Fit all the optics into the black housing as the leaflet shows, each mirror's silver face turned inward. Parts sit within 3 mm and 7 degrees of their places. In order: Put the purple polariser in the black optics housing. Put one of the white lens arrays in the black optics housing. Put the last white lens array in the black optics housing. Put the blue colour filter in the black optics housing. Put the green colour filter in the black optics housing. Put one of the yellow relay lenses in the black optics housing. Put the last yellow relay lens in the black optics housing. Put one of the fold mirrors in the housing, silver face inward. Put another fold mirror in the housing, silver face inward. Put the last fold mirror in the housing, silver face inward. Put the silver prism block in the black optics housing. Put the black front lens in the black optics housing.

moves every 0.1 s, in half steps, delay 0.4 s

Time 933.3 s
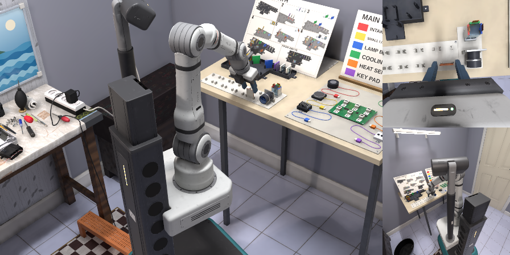C534 R539778717527591530572501431044e479678633

hold
hold
hold
hold
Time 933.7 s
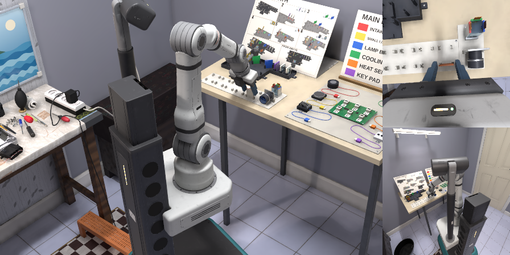C534 R538781717527591530572501431044e480678635

hold
R499502504499500498494
R499496504
R500486502500500500500
R500466502
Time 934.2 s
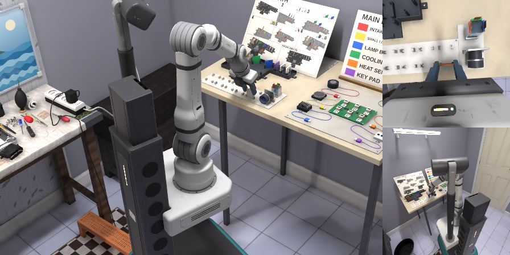C534 R538780717527591530572501431035e480678635

R499456504500502500500
R500464510500512500500
R502478517500524500500
R504492528498538500500
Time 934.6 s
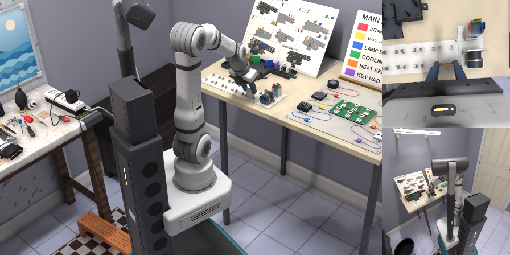C534 R539779717527591530572501431035e480678634

R506500534498550500500
R509504541500558500500
R509504541500560498500
R507504541500560498500
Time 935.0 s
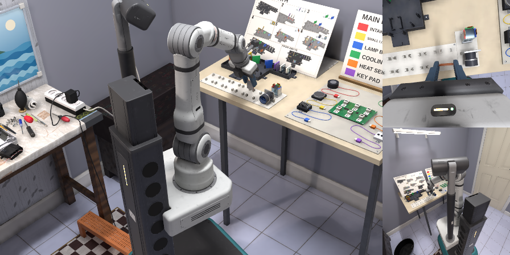C534 R539771718530591528566501425035e479678632

R509504541500560500500
R509502539500562500500
R509504541500562500500
R507504541500560500500
